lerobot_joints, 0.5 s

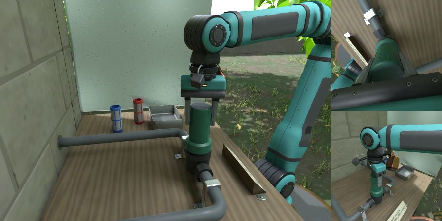R joints -6 -22 117 0 85 122, 432 40 193, 0 0 -100, 90 -43 0, 56. Camera 718 520 452, -33 -86 -38, -93 36 0
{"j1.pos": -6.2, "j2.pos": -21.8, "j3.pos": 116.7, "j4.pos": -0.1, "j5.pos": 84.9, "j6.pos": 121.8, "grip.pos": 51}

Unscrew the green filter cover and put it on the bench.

{"j1.pos": -6.0, "j2.pos": -21.7, "j3.pos": 116.5, "j4.pos": 0.1, "j5.pos": 85.1, "j6.pos": 54.6, "grip.pos": 41}
